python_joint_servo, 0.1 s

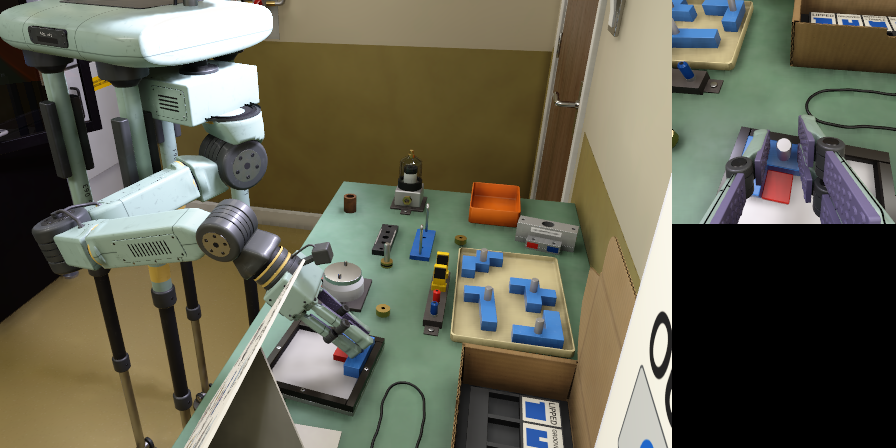R joints 106 81 -77 120 -82 58 -12, 675 -242 58, 70 29 -66, 39 -92 1, 24. Torso joints 601. Base. Camera 1022 -822 596, -49 74 -46, 84 54 -1
arm.servo_j([1.857, 1.410, -1.337, 2.094, -1.437, 1.013, -0.213])
arm.gripper.move(0.024)
torso.move(0.601)
base.move(0.000, 0.000, 0.000)

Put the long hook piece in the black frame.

arm.servo_j([1.824, 1.449, -1.283, 2.071, -1.377, 1.050, -0.213])
